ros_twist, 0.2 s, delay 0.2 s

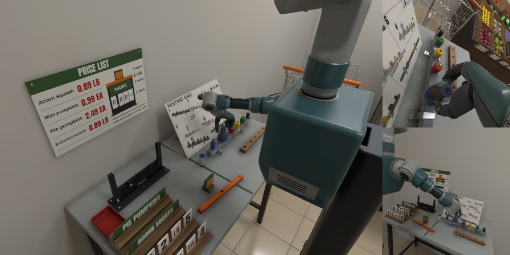R 470 -394 124, 0 0 -100, -36 -93 0, 53, tips 15 13 124, 24 80 125, 6 81 125, -10 41 66, -21 39 60. Base. Camera -9 523 833, 49 -66 -57, -80 -60 0

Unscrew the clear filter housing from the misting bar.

twist: {linear: {x: 0.000, y: 0.000, z: 0.000}, angular: {x: 0.00, y: 0.00, z: 0.00}}
gripper: {position: 0.029}
thumb: {thumb_x: 0.000, thumb_y: 0.001, thumb_z: -0.002}
index: {index_x: -0.002, index_y: -0.008, index_z: 0.000}
middle: {middle_x: 0.000, middle_y: -0.013, middle_z: 0.000}
ring: {ring_x: 0.000, ring_y: 0.000, ring_z: 0.000}
little: {little_x: 0.000, little_y: 0.000, little_z: 0.000}
cmd_vel: {linear: {x: 0.000, y: 0.000}, angular: {z: 0.00}}
